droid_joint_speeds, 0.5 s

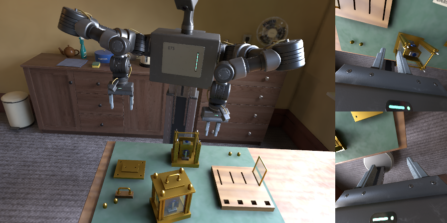R joints 117 37 -113 135 -70 11 -6, 399 -240 238, 0 0 -100, 20 -98 0, 80. L joints 111 28 -115 125 -67 6 16, 434 194 198, 1 -1 -100, 20 -98 1, 31. Torso joints 751. Base. Camera 1280 122 765, -86 -13 -50, -19 98 7

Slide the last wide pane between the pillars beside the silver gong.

[0.00, 0.01, 0.00, 0.00, 0.00, 0.00, 0.00, 0.27, 0.06, 0.55, -0.24, -0.31, -0.05, 0.03, -0.87, 0.72, 0.000, 0.000, 0.000, 0.000]
